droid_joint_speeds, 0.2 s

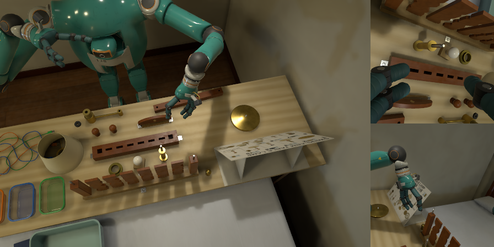R joints 73 55 -2 136 73 -67 109, 389 -53 546, 57 82 -7, 79 -53 32, 126, tips 0 -75 146, 12 74 147, -12 74 147. L joints 72 64 -26 90 -90 90 -37, 568 248 299, 32 -40 -86, 18 -87 47, 57, tips 0 43 146, 12 -32 147, -12 -32 147. Torso joints 470. Base. Camera 1039 175 1217, -42 9 -90, 21 98 0

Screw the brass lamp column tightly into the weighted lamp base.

[0.01, 0.00, 0.00, 0.00, 0.00, 0.00, 0.00, 0.00, 0.000, 0.000, 0.000, 0.000, 0.000, 0.000, 0.000, 0.000, 0.000, 0.84, -0.89, -0.89, -1.04, -0.53, 0.55, 1.09, 0.64, 0.000, -0.033, 0.000, 0.000, 0.008, 0.000, 0.000, 0.008, 0.000, 0.000, 0.000, 0.000, 0.00]
